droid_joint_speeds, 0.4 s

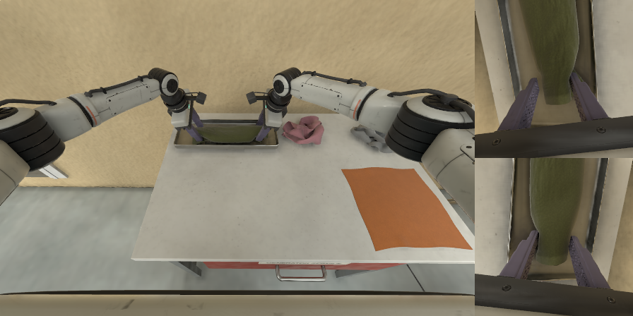R joints 80 13 -96 49 87 -59 -53, 670 -86 834, 27 18 -94, 96 -3 27, 52. L joints 77 22 -88 53 82 -62 -58, 669 151 834, 27 -18 -95, -96 -2 -27, 52. Torso joints 371. Base. Head 0 52. Camera 145 0 1333, 62 0 -79, 0 -100 0

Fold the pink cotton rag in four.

[0.16, 0.06, -0.06, 0.13, 0.14, -0.12, 0.06, 0.53, 0.18, 0.06, -0.11, 0.13, 0.14, -0.10, 0.07, 0.53, -0.010, 0.000, 0.000, 0.000, 0.00, 0.00]
